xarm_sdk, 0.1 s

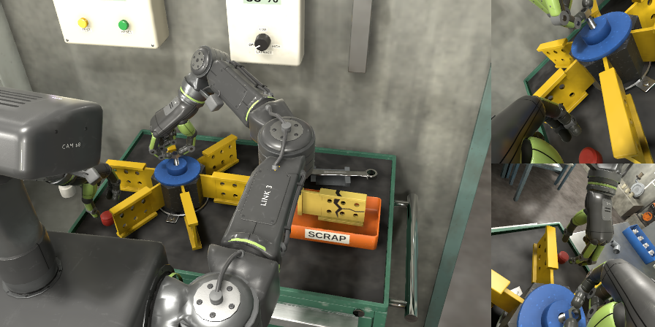R 528 6 1084, 1 0 -100, -45 89 -1, 5, tips 18 32 107, 18 60 109, 6 45 63, -11 43 56, -22 42 51. L 433 148 1017, 1 0 -100, -97 23 -1, 43, tips 15 -18 125, 24 -76 125, 6 -76 125, -10 -40 66, -21 -39 59. Base. Camera -324 -349 1762, 77 18 -62, 18 -98 -6
right.set_servo_cartesian([528.2, 6.3, 1083.8, -179.6, 0.4, -153.4])
right.set_gripper_position(44)
right.move_thumb(17.5, 32.1, 106.6)
right.move_index(18.0, 59.7, 108.7)
right.move_middle(6.2, 44.6, 63.1)
right.move_ring(-10.5, 43.2, 55.5)
right.move_little(-22.0, 41.6, 50.7)
left.set_servo_cartesian([433.3, 148.3, 1017.3, -179.6, 0.0, -103.5])
left.set_gripper_position(377)
left.move_thumb(14.6, -18.0, 124.5)
left.move_index(23.5, -75.5, 125.3)
left.move_middle(6.1, -75.6, 124.9)
left.move_ring(-9.8, -39.9, 66.2)
left.move_little(-21.4, -39.2, 59.5)
base.move(0.0, 0.0, 0.0)

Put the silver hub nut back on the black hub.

right.set_servo_cartesian([529.3, 6.1, 1081.7, -179.6, 0.5, -153.4])
right.set_gripper_position(0)
right.move_thumb(17.4, 40.1, 102.5)
right.move_index(20.0, 48.6, 102.6)
right.move_middle(6.2, 44.5, 63.1)
right.move_ring(-10.3, 42.6, 55.6)
right.move_little(-21.5, 41.6, 50.8)
left.set_servo_cartesian([433.3, 148.4, 1017.3, -179.6, -0.1, -103.6])
left.set_gripper_position(379)
left.move_thumb(14.9, -17.4, 124.1)
left.move_index(23.5, -76.1, 125.3)
left.move_middle(6.6, -75.5, 125.2)
left.move_ring(-9.9, -40.3, 65.8)
left.move_little(-20.8, -39.5, 59.5)
